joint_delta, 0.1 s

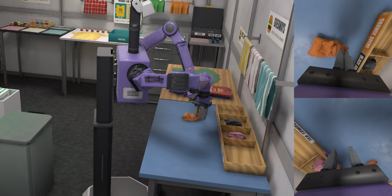R joints 125 61 52 124 -54 -90 33, 415 -233 948, -1 -1 -100, -77 64 0, 38. L joints 133 -3 30 110 -67 -29 0, 489 52 872, 32 -3 -95, 94 -10 32, 6. Torso joints 744. Base. Camera -108 -1856 1709, 13 92 -37, 99 -11 6

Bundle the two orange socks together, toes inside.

R500501500501498501500500 L577423461575285623688499 B500500500
